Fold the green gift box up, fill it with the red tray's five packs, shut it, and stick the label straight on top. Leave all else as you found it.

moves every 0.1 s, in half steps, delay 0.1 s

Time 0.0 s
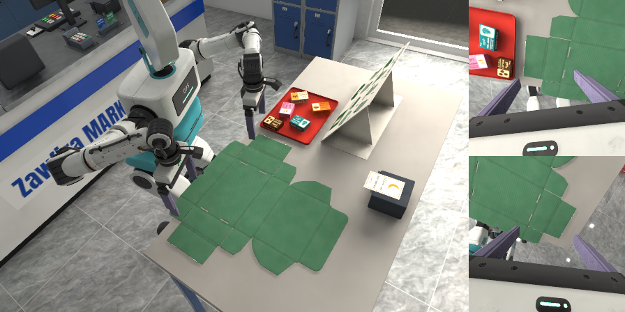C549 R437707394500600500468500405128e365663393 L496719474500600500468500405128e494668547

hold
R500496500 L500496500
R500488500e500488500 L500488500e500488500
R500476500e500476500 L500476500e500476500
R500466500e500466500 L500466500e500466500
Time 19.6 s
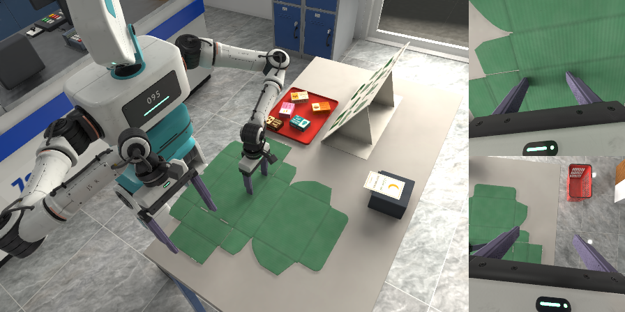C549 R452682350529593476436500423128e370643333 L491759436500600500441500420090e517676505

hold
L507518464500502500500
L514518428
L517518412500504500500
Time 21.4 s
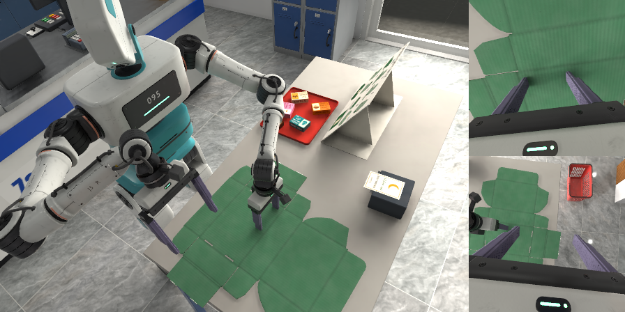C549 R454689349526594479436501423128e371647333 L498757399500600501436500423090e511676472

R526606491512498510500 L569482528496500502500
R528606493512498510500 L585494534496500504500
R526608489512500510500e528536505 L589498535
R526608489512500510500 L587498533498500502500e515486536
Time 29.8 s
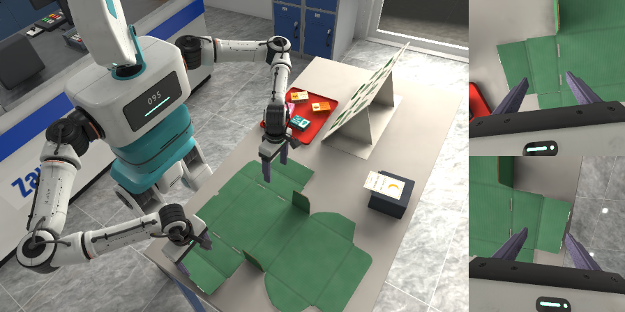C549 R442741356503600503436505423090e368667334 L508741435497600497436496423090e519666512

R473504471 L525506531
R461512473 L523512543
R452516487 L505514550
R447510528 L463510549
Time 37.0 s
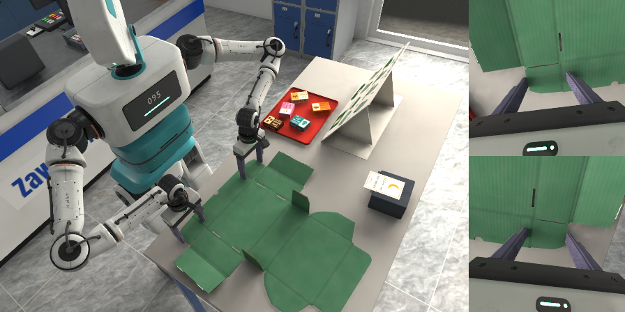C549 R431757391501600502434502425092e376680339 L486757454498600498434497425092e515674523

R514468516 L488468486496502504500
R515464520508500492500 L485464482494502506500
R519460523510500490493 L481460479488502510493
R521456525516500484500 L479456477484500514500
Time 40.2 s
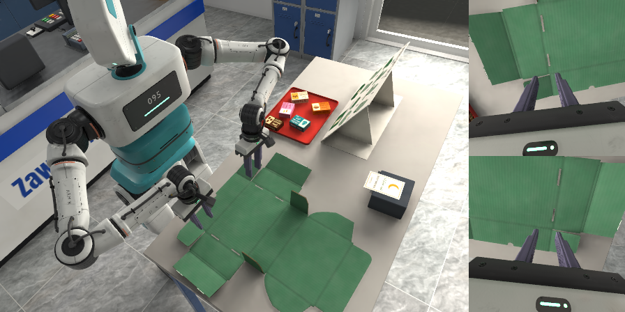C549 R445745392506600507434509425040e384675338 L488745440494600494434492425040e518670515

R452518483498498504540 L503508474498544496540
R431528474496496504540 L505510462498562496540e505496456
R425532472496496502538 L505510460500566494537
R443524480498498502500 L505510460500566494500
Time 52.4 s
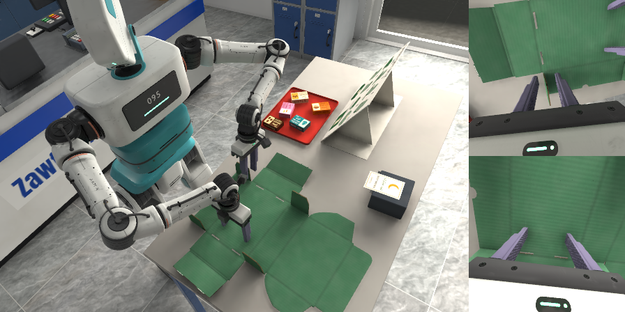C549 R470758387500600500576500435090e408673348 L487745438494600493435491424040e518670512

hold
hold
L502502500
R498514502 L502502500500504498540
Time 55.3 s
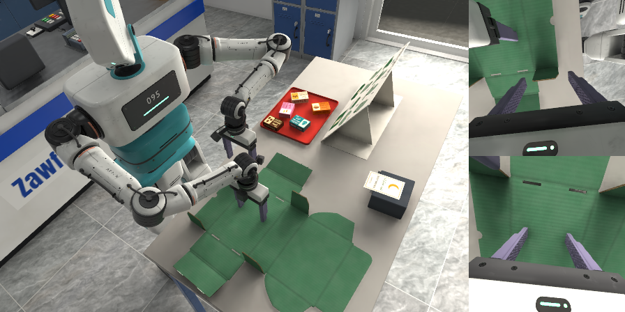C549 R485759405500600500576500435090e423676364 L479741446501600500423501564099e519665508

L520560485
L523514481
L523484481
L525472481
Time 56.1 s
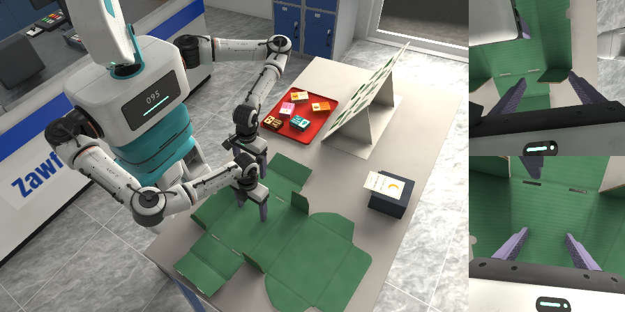C549 R485759405500600500576500435090e423676364 L488740438499600501424499564100e520662505

L557488454
L557500454
L553512458
L549520461
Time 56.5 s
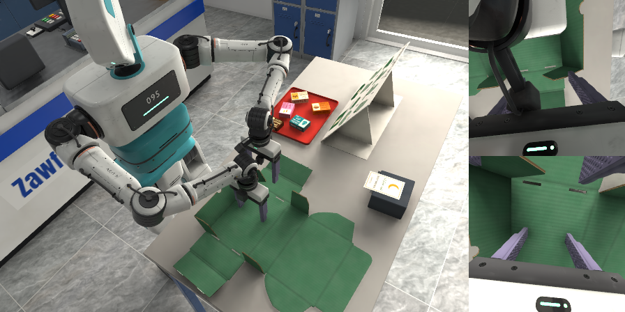C549 R485759405500600500576500435090e423676364 L499738429499600501424499565100e520661500

L543526465
R498530498 L537526471
R498498498e500490494 L525522481
R498458498500500500460e500470486 L514514490
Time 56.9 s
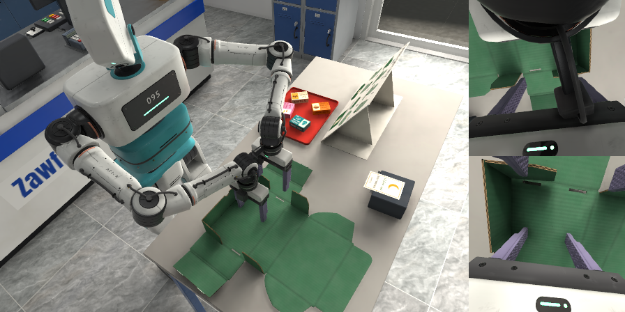C549 R484758405500600500576500435090e424675364 L505741423498600501424498564100e520663496

R498416502500500500460e501454482
R490400508500500500460
R469412525
R449432545 L504510498
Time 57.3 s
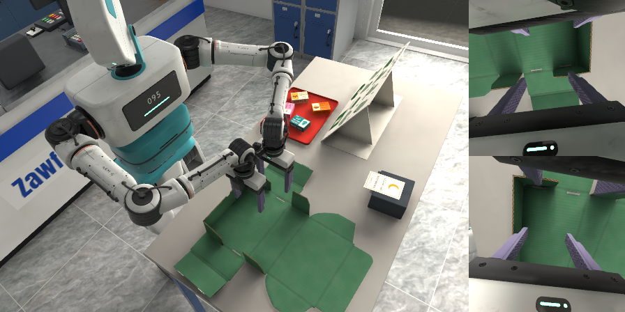C549 R481739408501600500576500435090e423665360 L506741423498600501424498564100e520663496

R432468558
R430506560500500502460
R455546539500500502480e500524506
R484570514502500502489e500528508
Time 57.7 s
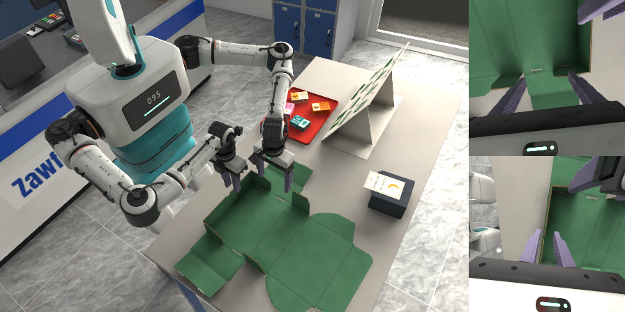C549 R468739418501600499576499435030e422666359 L506741423499600501424498565100e520663495

R498560502e498528506
R500538500 Le500498500
R502518500500498500500
hold
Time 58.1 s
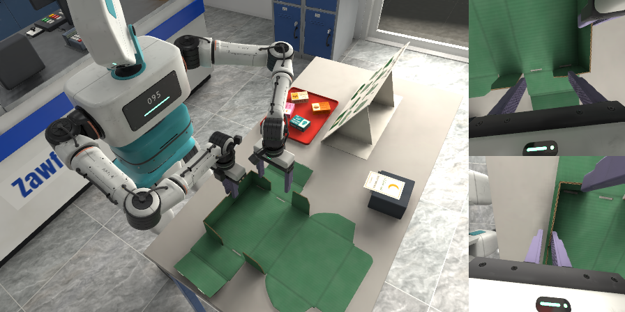C549 R468748419500600500577500436020e422671360 L506741423498600501424498565100e520662495

hold
R500502498500500500480
hold
hold
hold
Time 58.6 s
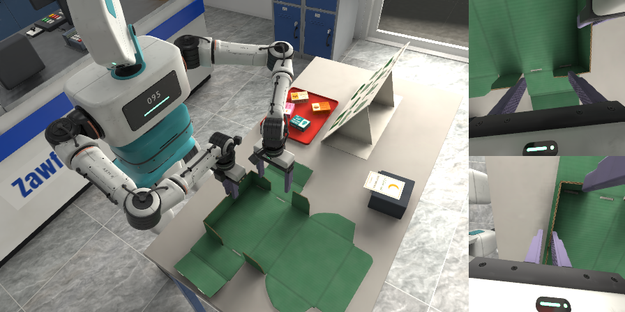C549 R468748419500600500577500436020e422671360 L506741423498600501424498565100e520662495

hold
hold
L506510498498500496500
hold
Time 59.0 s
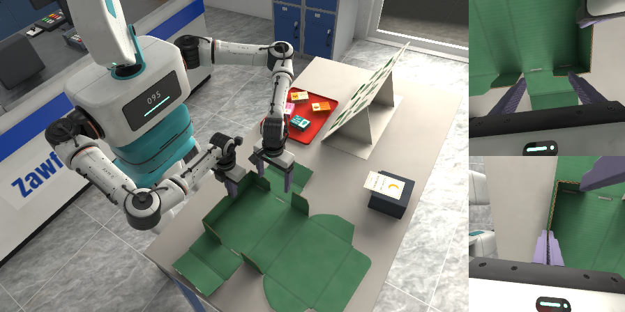C549 R468748418500600500576500435003e422671360 L506741423498600501424498565100e520662495

hold
hold
L506478500
L510450496
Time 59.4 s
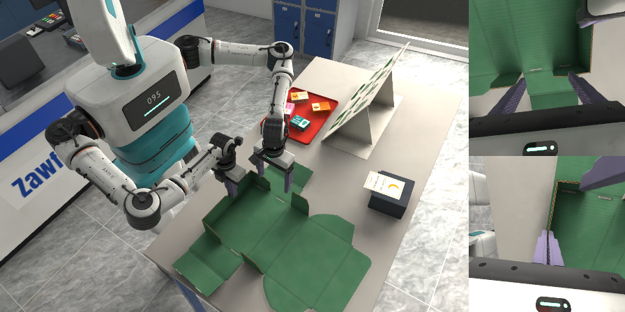C549 R468748418500600500576500434003e422671360 L506741423498600502424497565100e520663495

L529450475
L555468450
L568490440
L568504442e490498444
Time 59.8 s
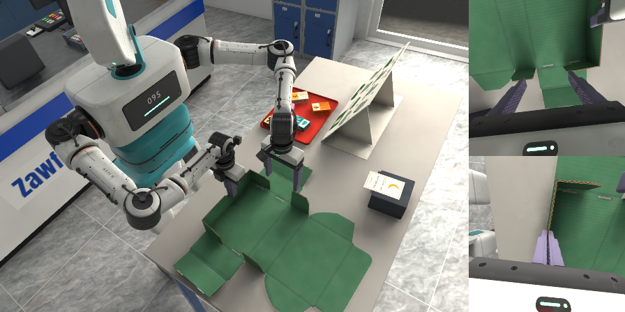C549 R468748418501600500576499436002e422670360 L516732414499600501424499565099e519659489

L557522452e489502454
L545534461
L527526479
L510510492
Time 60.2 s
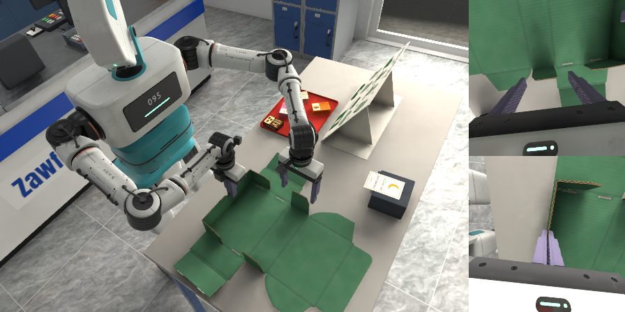C549 R468748418501600500576499436002e422671360 L526737406499600501424499565099e517661480

hold
hold
hold
hold
L496500500
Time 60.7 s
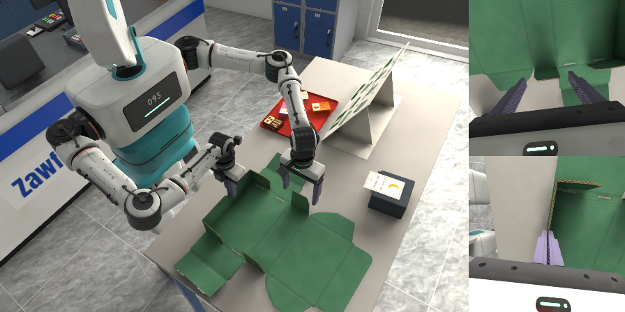C549 R468748418501600500576499436002e422671360 L526737406500600500424500565099e517661480

hold
hold
hold
L498546504
L494584508
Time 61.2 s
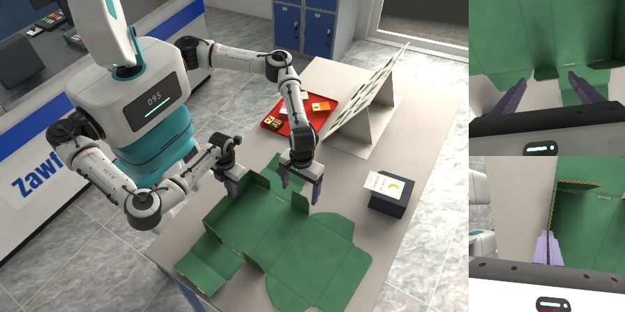C549 R468748418501600500576499436002e422671360 L526738406500600500424500564099e517662480

L484568516
L475522521
L475492521
L477482519
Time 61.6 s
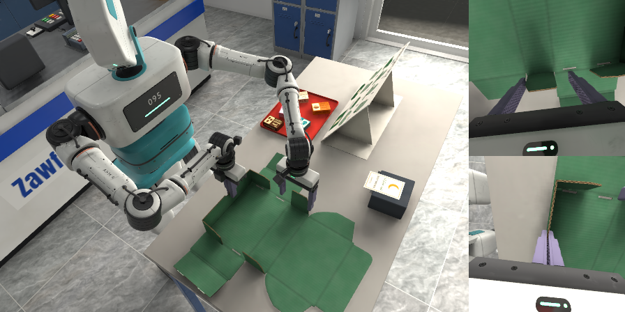C549 R468748419500600500577500437002e422671360 L522749409501600500424501564100e517666484

L475474519
L471470525
L463470531e507480526
L457472537e507480528
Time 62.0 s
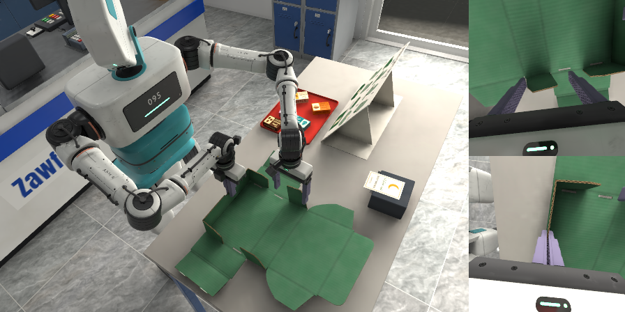C549 R467748419499600501578502438003e422671360 L518742413502600499424502564101e519663489

L451480543
L447490546
L445504548
L447516546504500506496
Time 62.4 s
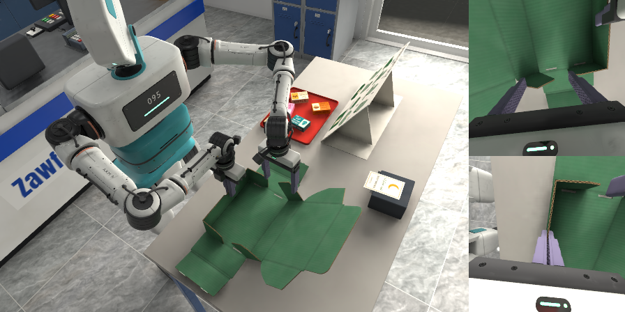C549 R467748419499600501578502438003e422671360 L509737421503600498424503565100e520661496

L457526539
L469532529506500506500
L479530519
L488524514
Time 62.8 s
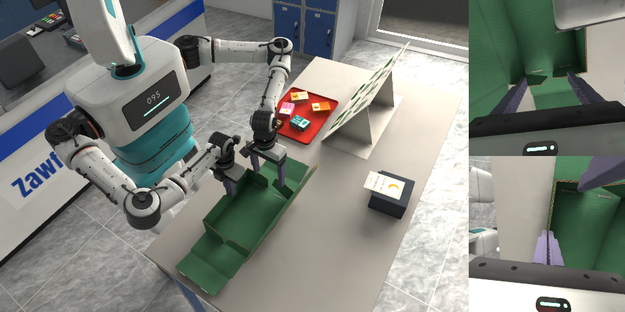C549 R468748419500600500578500437003e422671360 L501739427503600498424503565096e520662500

L496516508
hold
hold
hold
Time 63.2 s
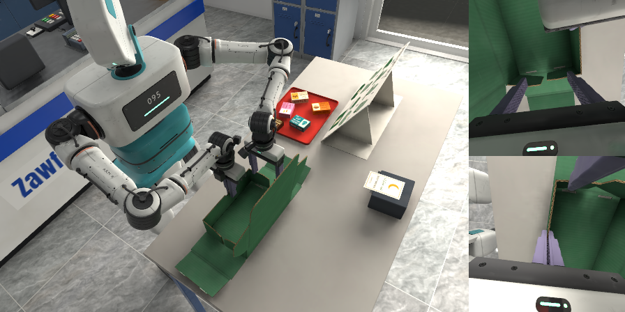C549 R468748419501600500578499437003e422671360 L500740428502600499424502565095e520662500

hold
R502500496500504502518
hold
hold
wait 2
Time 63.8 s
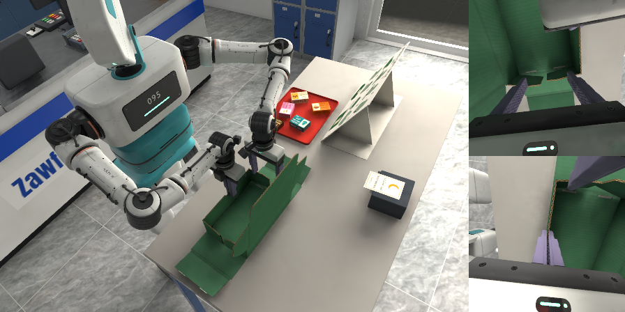C549 R468748419500600500577500437009e422671360 L500740428502600499424502565096e520662500

R502500500
R502484500500502500510
R502446500
R493424482500508500470
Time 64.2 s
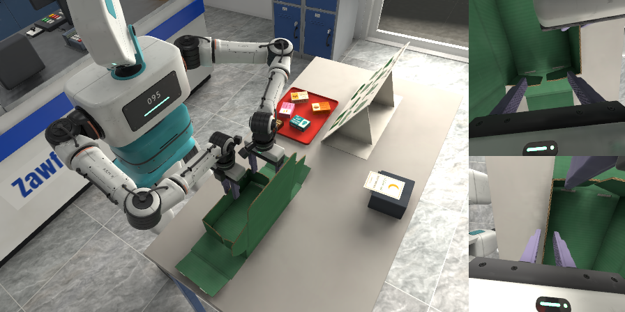C549 R468745419500600500576500435031e422668359 L500740428501600500424501565096e520662500

R474442443500530500500
R459472407502550502500
R451490391502558502500
R449498388500560502500e404490435 L500514502502500502495
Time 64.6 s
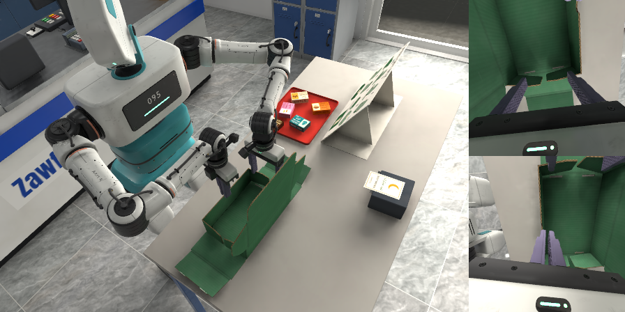C549 R463734407501600500561500421000e414665350 L500740428501600500424501565096e520662500

R449502390500558502500
R451506391500558502500 L500516500500500500490
R449510390500558502500
R451514389498558502500 L500516502
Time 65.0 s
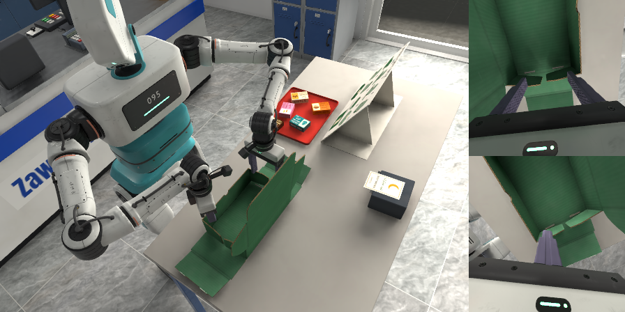C549 R450735380501600501515501401000e386664336 L500740428501600500424501565086e520662500

R451518391498558502500
R451522393500558500500e414494490
R451528393500556500500
R455542399500556500500
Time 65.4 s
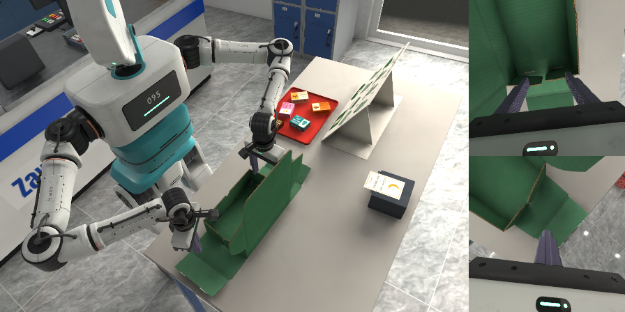C549 R439739357501600501472501404000e366663333 L500740428501600500424501565086e520662500

R460564415500558502500
R472564435498548502500
R485536468498526500500
R496510492
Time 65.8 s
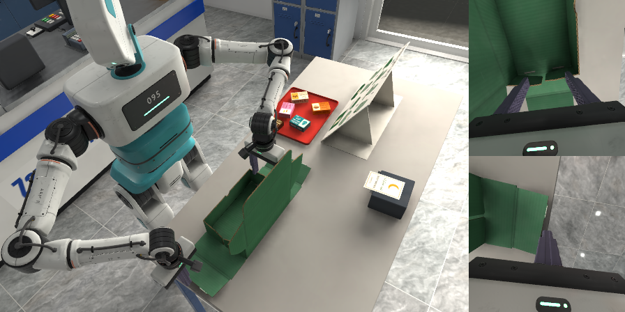C549 R432750341500600501440500420000e359666334 L500740428501600500424501565086e520662500

hold
hold
hold
hold
